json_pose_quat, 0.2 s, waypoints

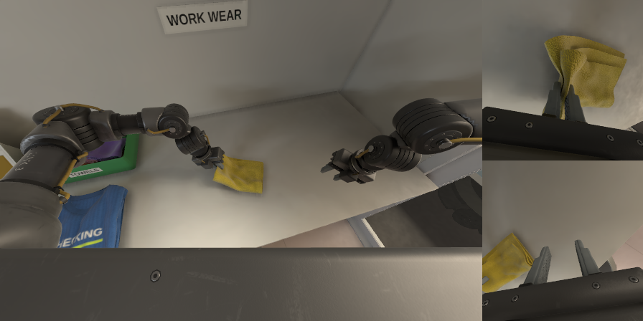R 397 -312 180, 29 11 -95, -47 -85 -24, 41. L 485 92 84, 11 -32 -94, -8 -95 31, 9. Base. Head 0 56. Camera 122 0 669, 56 0 -83, 0 -100 0
{"right": {"position": [0.397, -0.312, 0.180], "rotation": [0.092, -0.954, 0.256, -0.127], "gripper": 0.041}, "left": {"position": [0.485, 0.092, 0.084], "rotation": [0.162, 0.984, -0.033, 0.063], "gripper": 0.009}, "base": [0.000, 0.000, 0.000], "head": [-0.001, 0.977]}

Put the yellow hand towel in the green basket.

{"right": {"position": [0.396, -0.312, 0.180]}, "left": {"position": [0.485, 0.092, 0.107], "rotation": [0.143, 0.987, -0.034, 0.062], "gripper": 0.005}}
